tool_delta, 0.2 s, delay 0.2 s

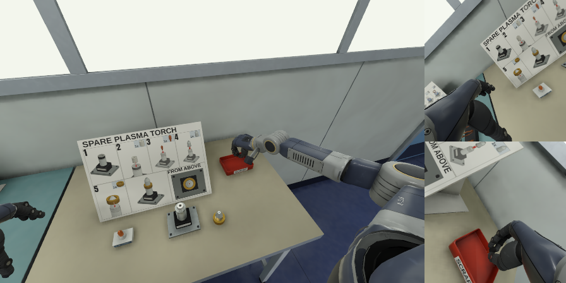R 118 533 571, -4 95 29, -69 -24 68, 5, tips 14 34 124, 24 54 126, 6 54 125, -10 43 56, -22 42 51. L -414 402 155, 0 100 0, 27 0 -96, 96, tips 15 12 123, 21 -106 124, 4 -106 125, -13 -107 122, -28 -104 102. Base. Camera 615, 0 63 78, 100 0 0

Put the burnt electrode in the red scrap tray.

R501499502500500500495t501508497i498493497m500497498r500499500l501500500 L500500501500500500500 B500500500
